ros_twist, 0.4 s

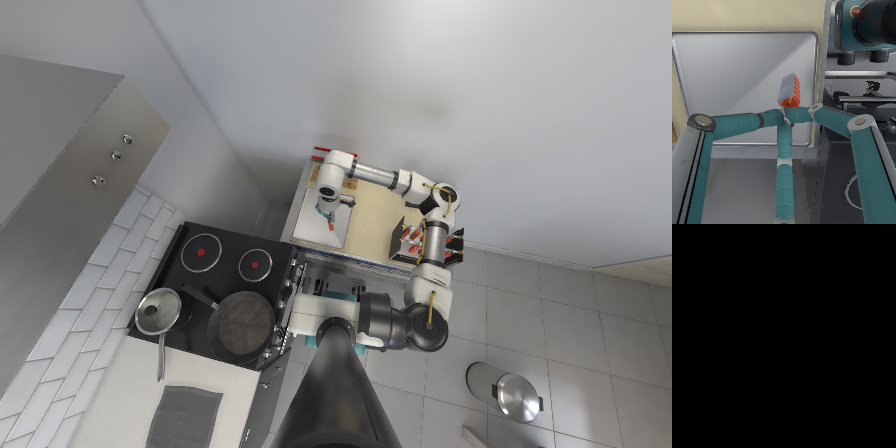R 396 89 257, 2 4 -100, -82 57 0, 0, tips 0 -5 199, 5 2 199, -5 3 199. Camera 33 5 1133, 36 5 -93, 14 -99 0

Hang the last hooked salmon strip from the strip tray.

twist: {linear: {x: -0.009, y: -0.220, z: 0.086}, angular: {x: 0.01, y: -0.04, z: 0.57}}
gripper: {position: 0.000}
thumb: {thumb_x: 0.000, thumb_y: 0.000, thumb_z: 0.000}
index: {index_x: 0.000, index_y: 0.000, index_z: 0.000}
middle: {middle_x: 0.000, middle_y: 0.000, middle_z: 0.000}
